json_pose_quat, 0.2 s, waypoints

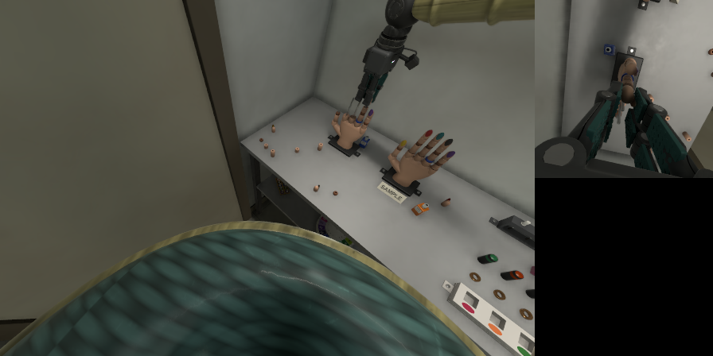R 776 -32 993, 3 -1 -100, -90 44 -3, 16. Camera 115 28 1367, 51 23 -83, 41 -91 0
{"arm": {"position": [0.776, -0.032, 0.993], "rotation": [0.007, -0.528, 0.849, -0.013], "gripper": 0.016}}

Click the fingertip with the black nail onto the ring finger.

{"arm": {"position": [0.776, -0.032, 0.988], "gripper": 0.000}}
